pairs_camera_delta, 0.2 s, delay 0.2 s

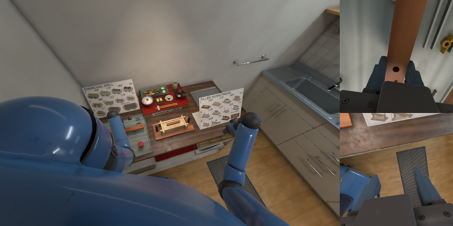R 376 106 706, 10 33 94, 95 -32 1, 64. L -382 149 943, 0 59 81, -29 -77 56, 36. Base. Head 24 54. Camera 1742, 0 -59 -81

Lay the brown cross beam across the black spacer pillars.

R: position x=+1 y=+0 z=+0 rotation rx=+0.1 ry=+0.0 rz=+0.0 | L: position x=+86 y=-53 z=-19 rotation rx=-0.1 ry=+0.0 rz=+0.0 grip=-10 | base forward=+0 left=+0 turn_left=+0.0
